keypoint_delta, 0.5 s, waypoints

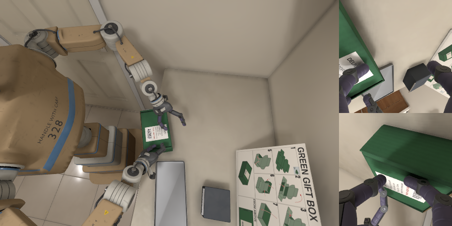R -86 735 158, 29 72 63, -91 41 -5, 25, tips 0 -22 146, 0 20 146. L -8 717 252, 44 76 -48, 88 -47 5, 86, tips 0 55 146, 0 -47 147. Base. Camera 1670, -4 91 41, 100 4 0

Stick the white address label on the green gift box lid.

R500501500504498500496502500t500500500i500502500 L445491495514492500483509500t500500500i500482498
